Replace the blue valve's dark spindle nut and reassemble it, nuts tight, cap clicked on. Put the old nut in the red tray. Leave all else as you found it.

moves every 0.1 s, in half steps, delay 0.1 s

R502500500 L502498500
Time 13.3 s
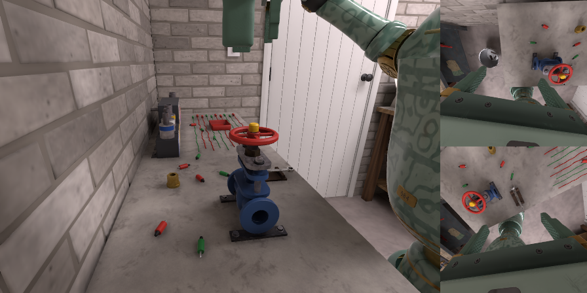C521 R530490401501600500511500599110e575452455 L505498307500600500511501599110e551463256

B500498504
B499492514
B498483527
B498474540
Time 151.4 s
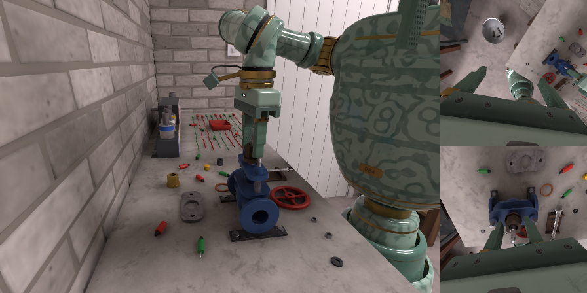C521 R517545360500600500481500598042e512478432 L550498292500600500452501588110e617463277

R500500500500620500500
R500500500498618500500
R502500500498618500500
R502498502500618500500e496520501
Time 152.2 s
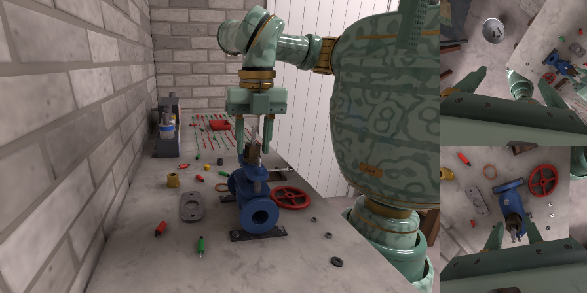C521 R517545360500600500600500496042e510485432 L550498292500600500452500588110e617463277

R502500502500618500500
R502498500500620500500
R502498500500620500500e498528498
R500500500500618500500
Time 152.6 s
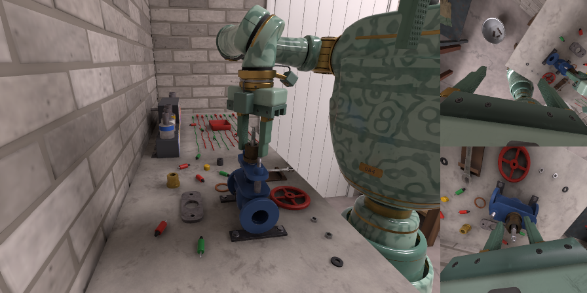C521 R517545360500600500559500419042e510489432 L550498292500600500452500588110e617463277

R500500502500618500500
R500500502500618500500
R502500502500618500500
R502498500500620500500
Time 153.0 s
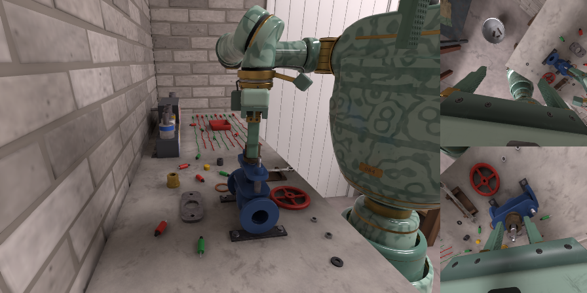C521 R517546361501600500474500403042e510494432 L550498292500600500452500588110e617463277

R502498500498620500500
R500500500498618502500
R500500502500618500500e503534495
R500500502500618500500
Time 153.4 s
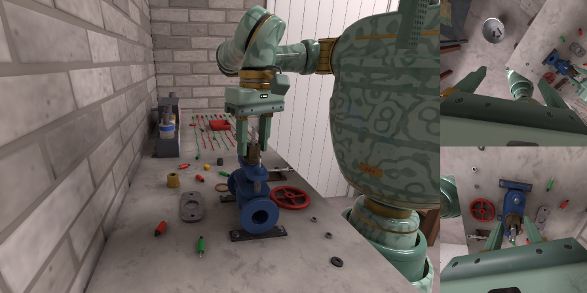C521 R517546361500600500408500460042e510500432 L550498292500600500452500588110e617463277

R500500500500618500500
R502500500500618500500
R502498500500592500500
R500498502498544500500
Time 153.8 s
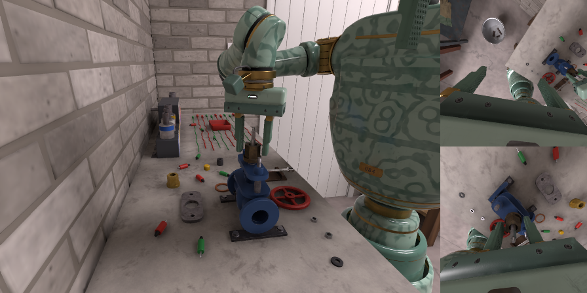C521 R517546361500600500413500550042e511508430 L550498292500600500452500588110e617462277

hold
R502500502500500500500
hold
hold
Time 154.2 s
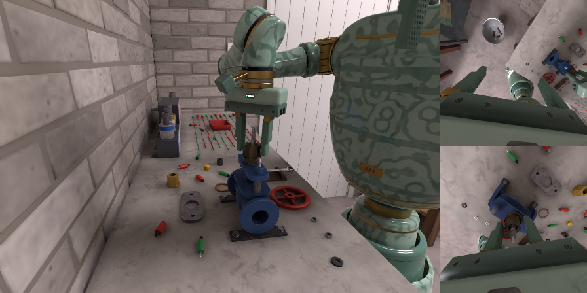C521 R517546361500600500416500554042e511508430 L550498292500600500452500588110e617462277

R500498500
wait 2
R502498502500500500473
hold
R500500500
R500500500
hold
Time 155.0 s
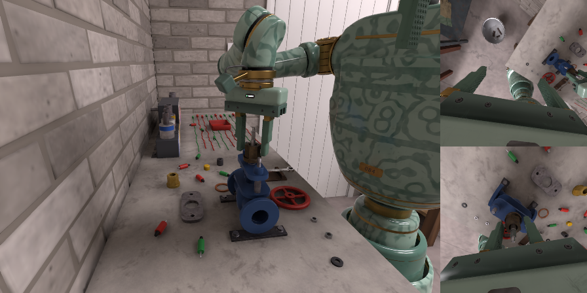C521 R517546361500600500416500554042e511508430 L550498292500600500452501588110e617462277

hold
hold
hold
R500498502500474500500
R500498502500426500500
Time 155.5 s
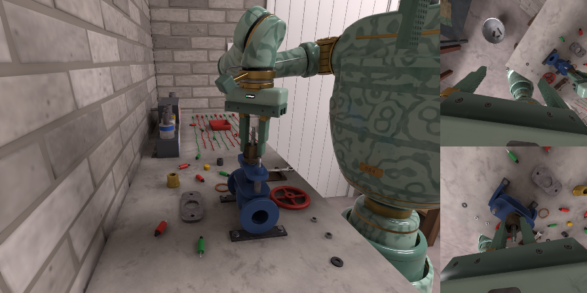C521 R517546361500600500412500548026e511508430 L550498292500600500452500588110e617462277

R500498502500392500500
R498498502502382500500
R498498502502380502500e497474505
R498498502502380502500
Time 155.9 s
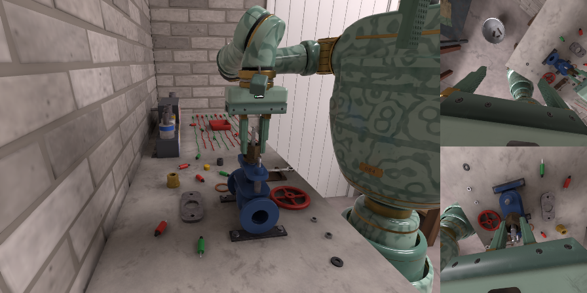C521 R517546361500600500406500466026e510502432 L550498292500600500452500588110e617462277

R498498502502380502500
R498498502502380502500
R498498502502380502500
R498498500500380502500
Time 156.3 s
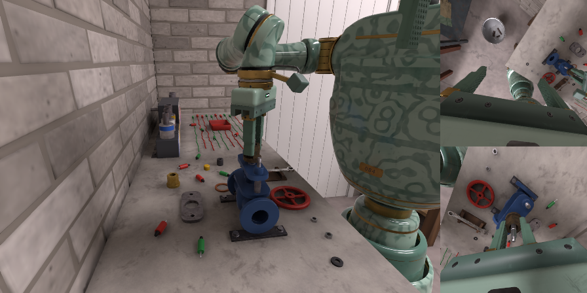C521 R517545360501600500457500410026e510498432 L550498292500600500452500588110e617462277

R498498500500380502500
R498498500500380502500
R500498500500380502500
R500498500500380502500
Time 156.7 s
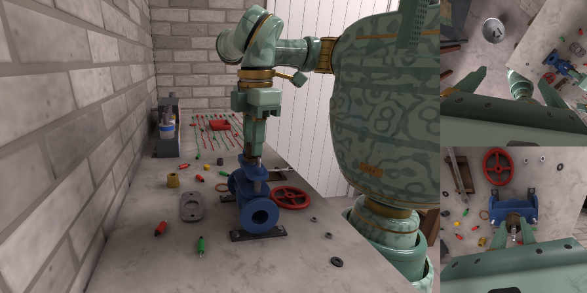C521 R517545360501600500544499410026e510491432 L550498292500600500452501588110e617462277

R500498500500380502500
R500498500500380502500
R500498500500380502500
R500498500498380502500
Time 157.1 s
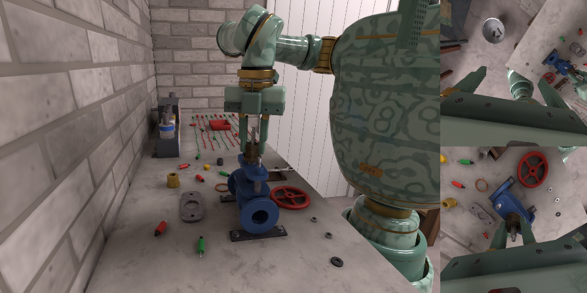C521 R517545360501600501600499490026e511485432 L550498292500600500452501588110e617462277

R500498500498382502500
R500498500498382502500
R500498500498380502500
R500498500498380502500e502488500
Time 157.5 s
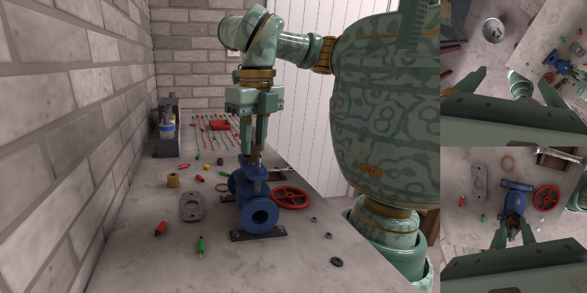C521 R517545360500600501570499572026e511481432 L550498292500600500452501588110e617462277

R500498500498380500500
R500498500500382500500
R500498502500382500500
R500498502500380500500
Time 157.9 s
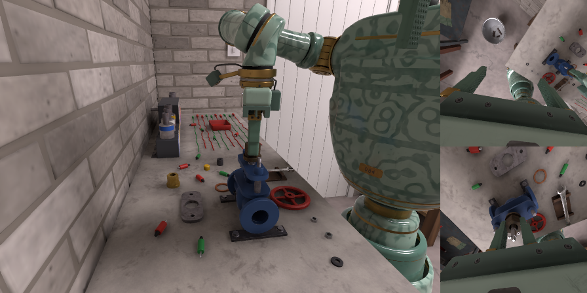C521 R517545360500600501499499600026e512479431 L550497292500600500452501588110e617463277

R500498502500380500500
R500498502500382500500
R500498502500408500500
R500498502500456500500
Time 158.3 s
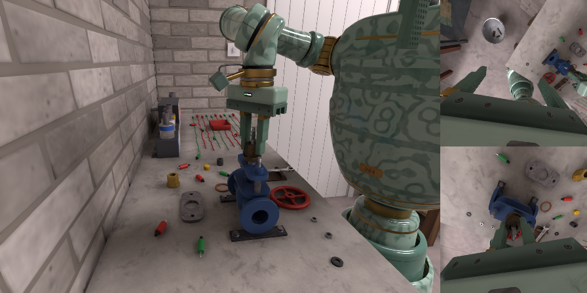C521 R517545360500600500423500563026e513476431 L550498292500600500452500588110e617463277

R500498502500488500500
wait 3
R500498502500502500516
hold
hold
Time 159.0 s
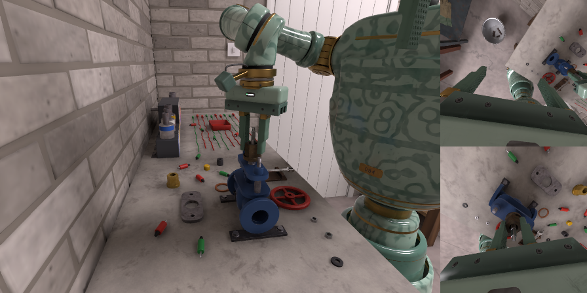C521 R517545360500600500416500554026e513475431 L550498292500600500452500588110e617463277

hold
hold
hold
hold
hold
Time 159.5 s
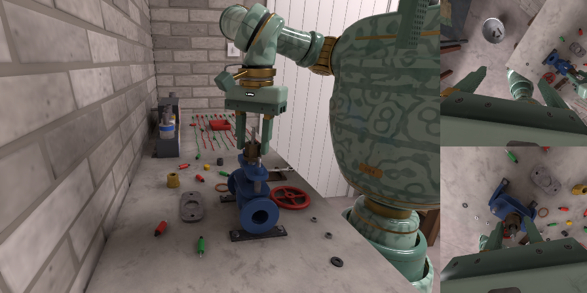C521 R517545361500600500416500554042e513475432 L550498292500600500452501588110e617463277

R500498500500520500500
R500500500500558500500
R502500500500584500500
R502498500500592500500
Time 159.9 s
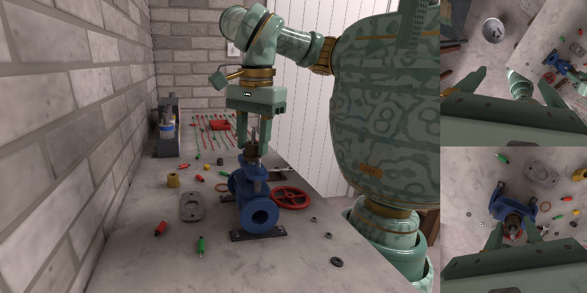C521 R517545360500600500435500576042e513476431 L550498292500600500452501588110e617463277

R500498500498592500500
R500500502498592500500
R502500502500572500500
R502500500500534500500
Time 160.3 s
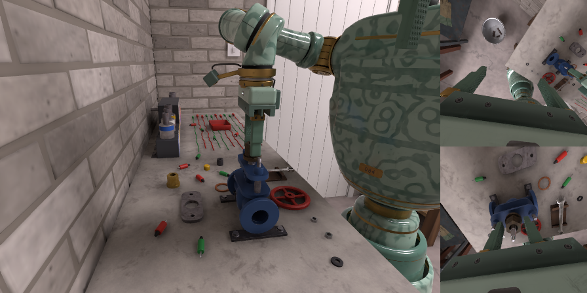C521 R517545361500600500502500600042e512478432 L550498292500600500452501588110e617463277

hold
hold
R500498502
hold
hold
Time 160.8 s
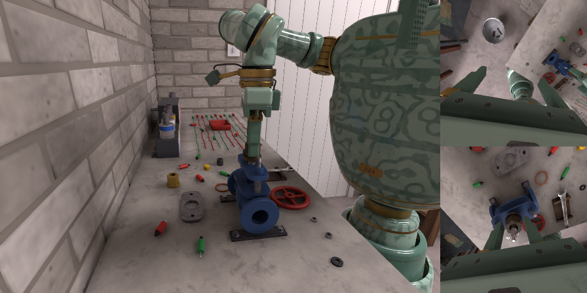C521 R517545360500600500505500600042e512478432 L550498292500600500452501588110e617463277

hold
R502498500500500500473
hold
hold
hold
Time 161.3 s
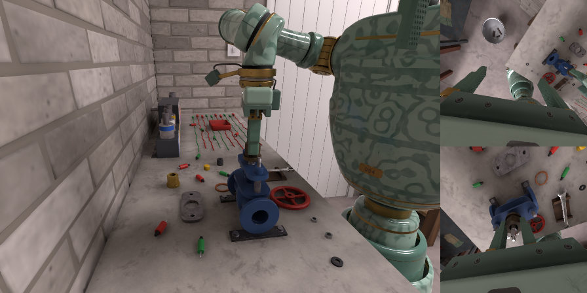C521 R517545360500600500505500600027e512478432 L550498292500600500452501588110e617463277

R500498502500478500500
R500498502500438500500
R500498502500410500500
R500498500500402500500
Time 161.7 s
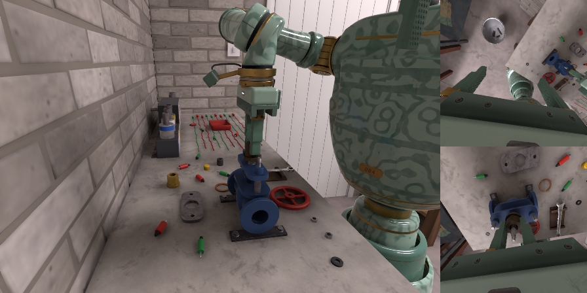C521 R517545360500600500466500594027e512477432 L550498292500600500452500588110e617463277

R500498500502400500500
R500498500502400500500
R500496502500424500500
R500490502500464502500
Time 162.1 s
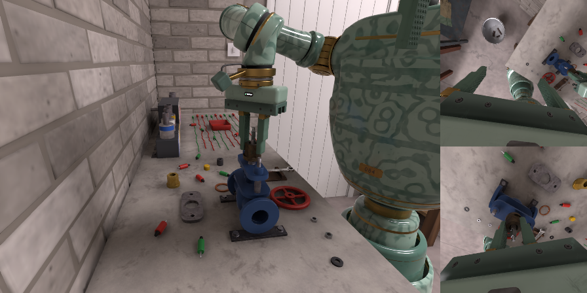C521 R517545360501600500414501551027e513475431 L550498292500600500452500588110e617463277

R500488502500490502500
hold
hold
hold
R502498500
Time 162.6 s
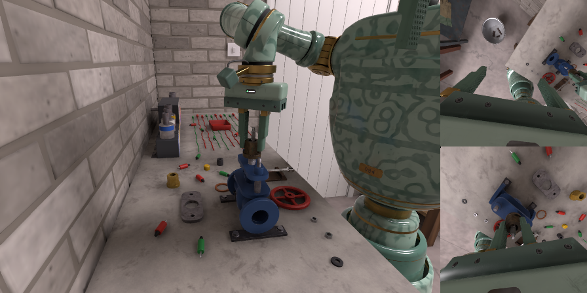C521 R517543360500600500412500547027e513474431 L550498292500600500452501588110e617463277

hold
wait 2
R502488502500516500500
R502474502500532500500
R502450502500528500500
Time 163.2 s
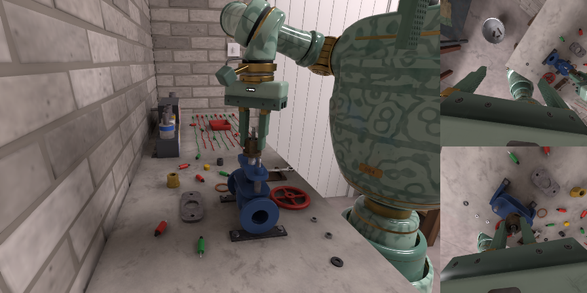C521 R517542360500600500416500554027e513473431 L550498292500600500452501588110e617463277

R500432502500518500500
R500422502
R501426508
R500444528500500500500
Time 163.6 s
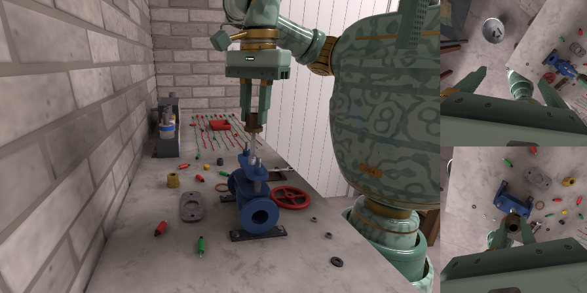C521 R517528361500600500423500564027e516467433 L550498292500600500452500588110e617463277

R496466553500504500500
R494490580500516500500
R493506598500530500500
R494516604500544498500
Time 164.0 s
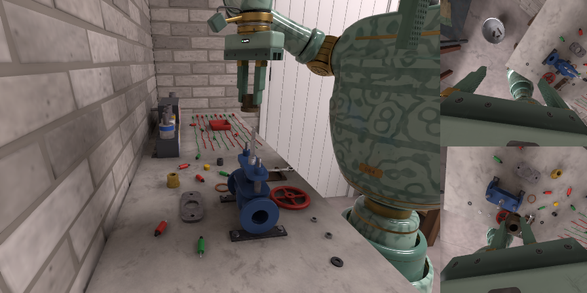C521 R515522374499600500429500570027e516463444 L550498292500600500452500588110e617463277

R492518604502554498500
R492520606502556500500
R494520606502558500500
R492522606500558500500
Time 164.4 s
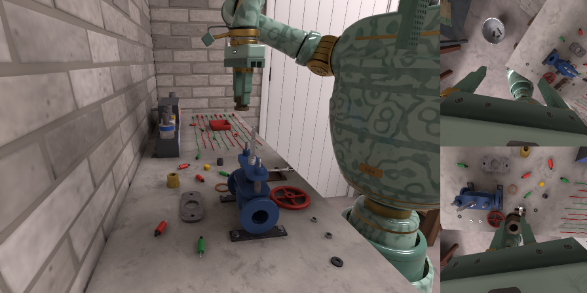C521 R513526397500600500461500592027e516467466 L550498292500600500452500588110e617463277

R492522604500558500500
R492522606502558498500
R492520604502556498500
R492522604502556500500
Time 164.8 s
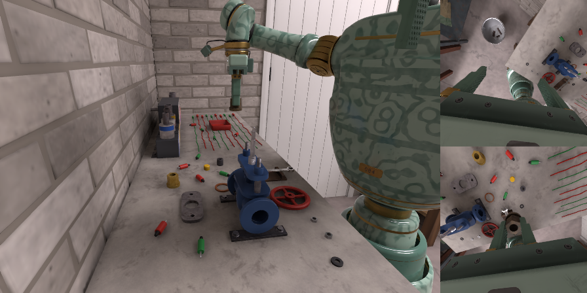C521 R511531419500600499503501600027e523475488 L550498292500600500452500588110e617463277

R492522604502558500500
R492522604500558500500
R492522604500558500500
R492522604502558500500
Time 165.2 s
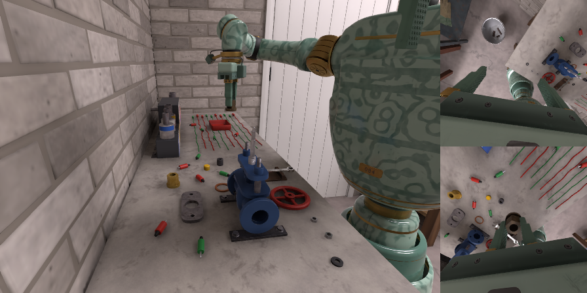C521 R509536442500600499544501590027e535488507 L550498292500600500452500588110e617463277

R492522604502556500500
R490522605502556500500
R490524605502558500500
R490524605502558500500
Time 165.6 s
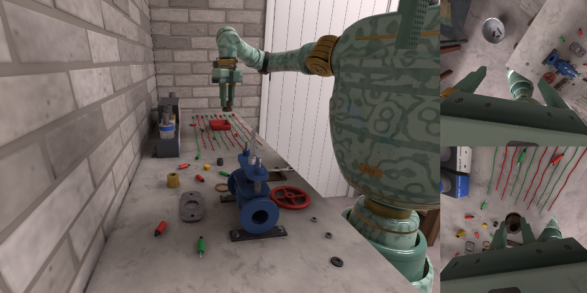C521 R507541465500600499578501563027e550502517 L550498292500600500452500588110e617463277

R490524605502558500500
R490524607502558500500e557512518
R490524607502558500500e551504515
R490524607502558500500e540500510
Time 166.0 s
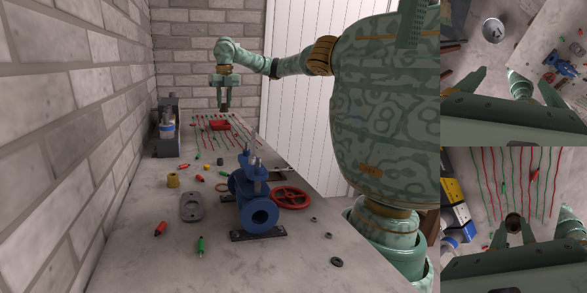C521 R504546487500600499597500525027e564509522 L550497292500600500452500588110e617463277

R490526605502558500500
R490528605500558500500
R490528605500558500500
R490530605502558500500
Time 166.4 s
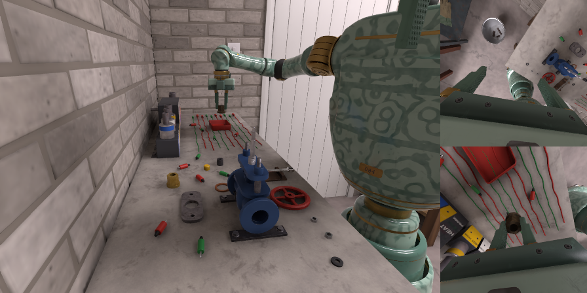C521 R502552510500600499598500482027e571510524 L550498292500600500452500588110e617463277

R490532605502556500500
R489536603502554500500
R491538599502552500500
R493540584502542500500
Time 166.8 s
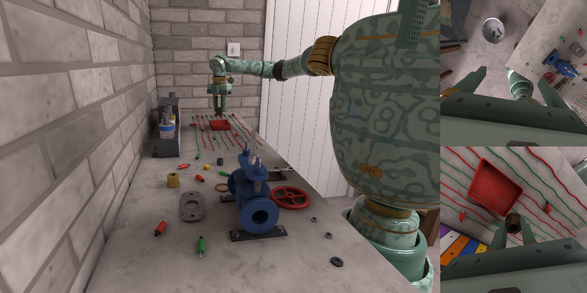C521 R500561534501600499580499440027e571511523 L550498292500600500452500588110e617463277

R494540568502528502500e481516493
R496532541504514501500
R499524518
R499512504
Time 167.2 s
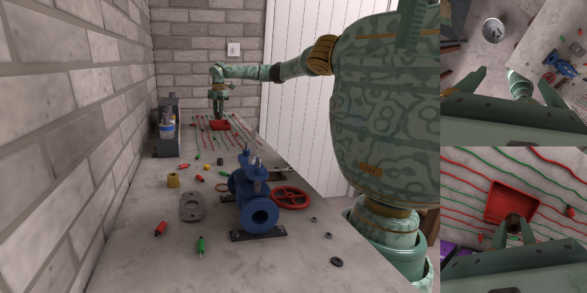C521 R499568543500600500571500430027e568513522 L550497292500600500452501588110e617462277

R500502500500502500500
hold
hold
hold
R505510507
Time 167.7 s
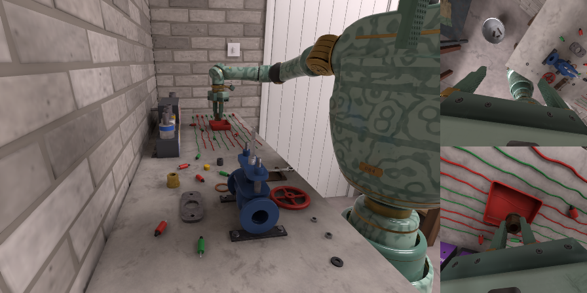C521 R499569543500600500571500429027e568513522 L550498292500600500452501588110e617462277

R510522513
R512532514
R510540513
R505536507
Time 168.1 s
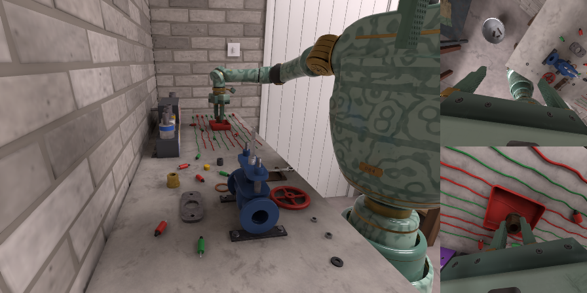C521 R501573546500600500571500429027e568515522 L550498292500600500452501588110e617462277

R502524502
R502512498
hold
hold
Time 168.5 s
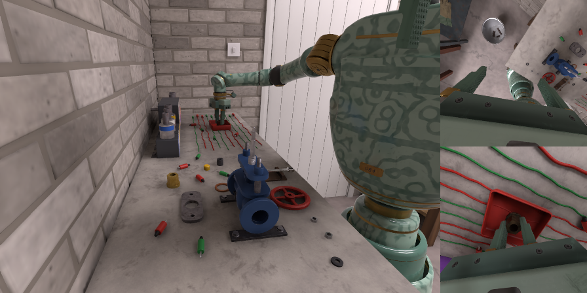C521 R501578547500600501571501429027e568516521 L550498292500600500452500588110e617462277

hold
hold
R502508500498500500516
Re502512498
hold
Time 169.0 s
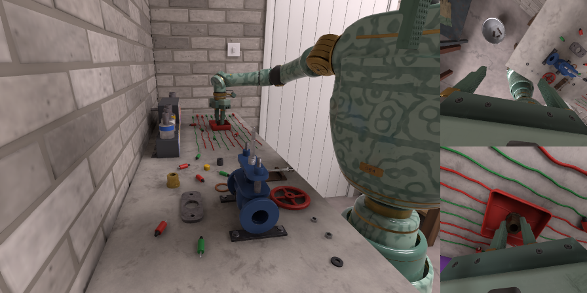C521 R501578546501600501571500430029e568516521 L550498292500600500452500588110e617462277

R500498500498500502500
R500494500
R502488500
R500476500
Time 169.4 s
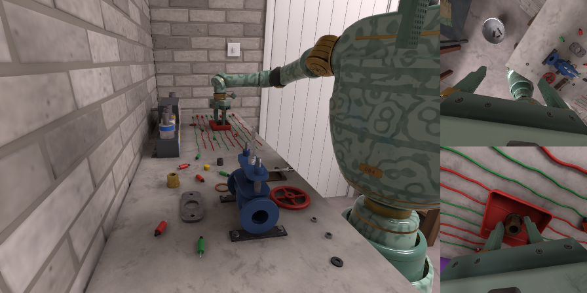C521 R501579546500600500571500430043e568518521 L550497292500600499452501588110e617463277

R499458496500498500500
R498444488500496500500
R495444464500490500500
R486452437500484500500e502492502
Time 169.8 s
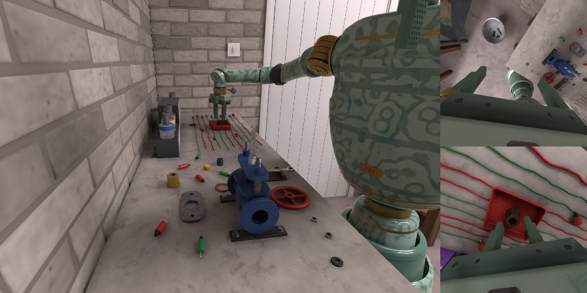C521 R501569544500600500572500431043e570513523 L550497292500600500452501588110e617463277

R481466416500478498500
R479478402500472498500
R478490396500470500500
R478494394498470500500e477498495
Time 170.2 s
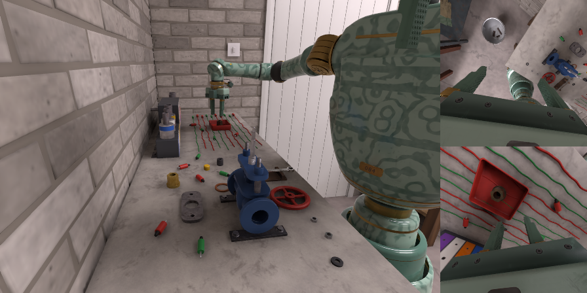C521 R497563528500600501582500443043e569511523 L550498292500600500452501588110e617462277

R478498394498470500500e469498493
R476498394500468500500e460492490
R476498394500468500500
R478498394498470500500
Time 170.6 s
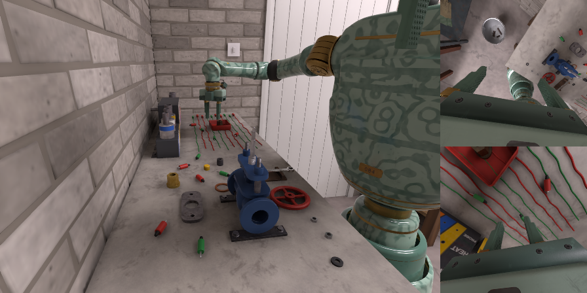C521 R492563505500600501593500463043e562510521 L550497292500600499452501588110e617462277

R476498394498470500500e441454483
R476498394498470500500
R478500394498470500500
R476500394498468500500
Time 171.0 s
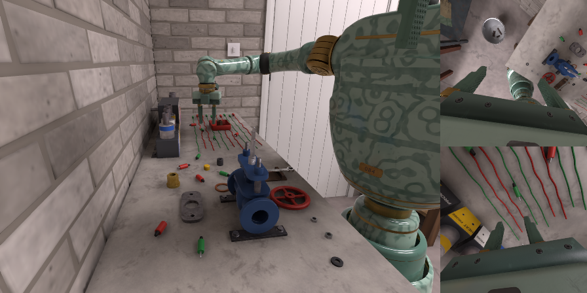C521 R487563482500600501599500486043e550502517 L550498292500600499452501588110e617462277

R476500394498468500500
R476500394498470500500
R476498394500470500500
R474498395500470500500
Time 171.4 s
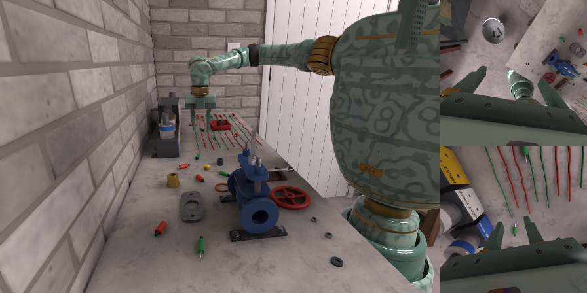C521 R482563459500600500600500509043e535493506 L550498292500600499452501588110e617463277

R474498395498468500500
R474498395498468502500
R476498394498470502500
R474498393498470502500
